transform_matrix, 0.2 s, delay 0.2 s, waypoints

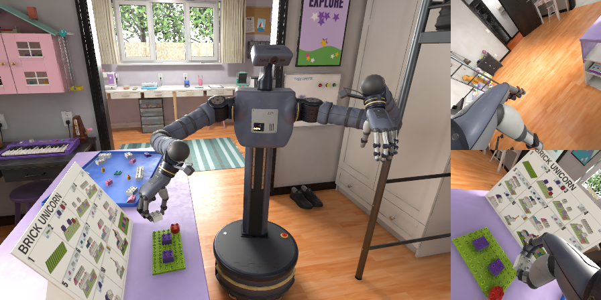R 631 -389 102, -1 0 -100, 64 -77 0, 26, tips 15 26 124, 24 66 125, 7 67 125, -10 42 56, -22 42 51. L 526 309 302, 0 0 -100, -100 0 0, 96, tips 15 12 123, 21 -106 124, 4 -106 125, -13 -107 122, -28 -104 102. Base. Camera 1350 -124 614, -93 -5 -36, -5 100 0
right matrix: 0.770 0.638 -0.007 0.631 0.638 -0.770 -0.001 -0.389 -0.006 -0.004 -1.000 0.102; gripper: 0.026; thumb: 0.015 0.026 0.124; index: 0.024 0.066 0.125; middle: 0.007 0.067 0.125; ring: -0.010 0.042 0.056; little: -0.022 0.042 0.051
left matrix: 0.000 -1.000 0.000 0.526 -1.000 0.000 0.001 0.309 -0.001 0.000 -1.000 0.302; gripper: 0.096; thumb: 0.015 0.012 0.123; index: 0.021 -0.106 0.124; middle: 0.004 -0.106 0.125; ring: -0.013 -0.107 0.122; little: -0.028 -0.104 0.102
base: 0.000 0.000 0.000

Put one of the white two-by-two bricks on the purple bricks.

right matrix: 0.926 0.377 -0.013 0.704 0.377 -0.926 -0.003 -0.344 -0.013 -0.003 -1.000 0.097; gripper: 0.011; thumb: 0.017 0.051 0.115; index: 0.022 0.053 0.122; middle: 0.006 0.054 0.120; ring: -0.010 0.042 0.057; little: -0.021 0.040 0.053
left matrix: 0.000 -1.000 0.000 0.526 -1.000 0.000 -0.001 0.309 0.001 0.000 -1.000 0.303
base: 0.000 0.000 0.001
